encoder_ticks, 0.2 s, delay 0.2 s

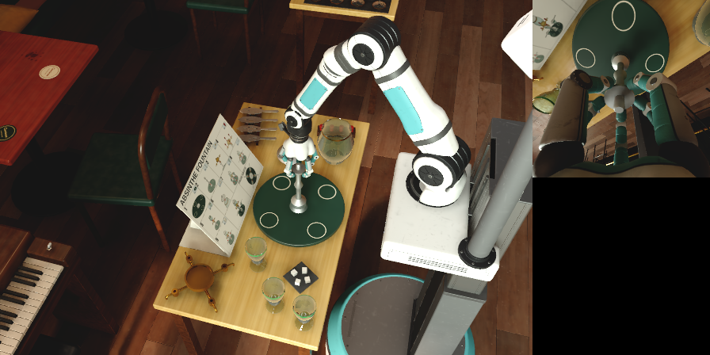R joints 21 34 120 1 26 164, 474 -156 233, 0 1 -100, -100 9 0, 44, tips 0 -31 146, 26 -9 146, 18 21 146, -18 25 147, -31 -12 147. Torso joints 853. Base. Camera 204 952 1609, 21 -59 -78, -96 -27 -5
2286,2433,3416,2055,2343,3911,44,0,-31,146,26,-9,146,18,21,146,-18,25,147,-31,-12,147,853,0,0,2048

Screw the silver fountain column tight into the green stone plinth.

2284,2431,3418,2053,2344,3650,47,0,-33,146,28,-10,146,19,23,147,-19,27,147,-33,-12,147,853,0,0,2048
